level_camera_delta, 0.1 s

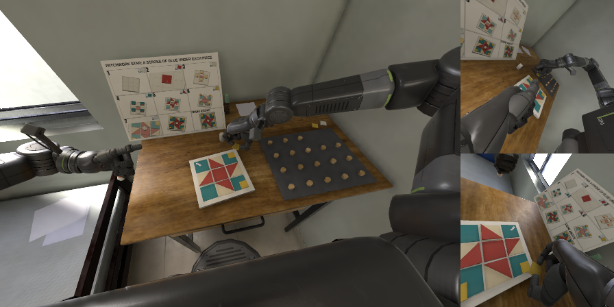R 25 430 367, -1 100 -4, -87 1 49, 12, tips 18 28 107, 18 64 108, 7 44 64, -10 41 58, -22 41 53. L -255 354 202, 80 17 -58, -55 -21 -81, 0, tips 54 -100 78, 23 -47 56, 6 -37 54, -12 -35 50, -28 -37 61. Base. Head -10 52. Camera 1474, 0 79 61, 100 0 0

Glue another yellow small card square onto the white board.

R459502491501520501488t500503498i501495498m500500500r500500500l501499501 L500500500500500500500t500500500i500498499m500496500r500498498l500499497 B500500500 E500499
